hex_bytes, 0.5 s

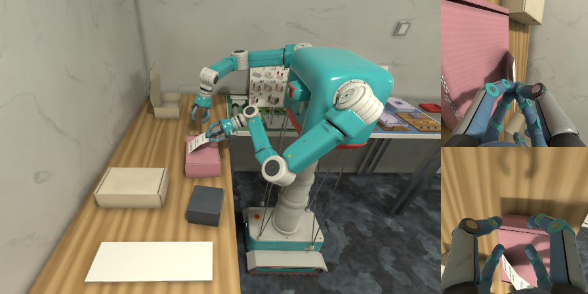R -91 539 988, -24 97 -2, 76 17 -63, 50, tips 0 -32 123, 31 0 123, 0 31 123, -31 0 123. L -38 548 838, -88 47 -9, -25 -62 -74, 0, tips 0 6 123, 7 0 123, 0 -7 123, -7 0 122. Base. Camera 692, 2 59 81, 100 -3 0

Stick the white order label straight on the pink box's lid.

412AA88827F48017E59A680080080080080080080080080080080080094E6B7833800800800FFF8007F27E7800800800800800800800800800800800800
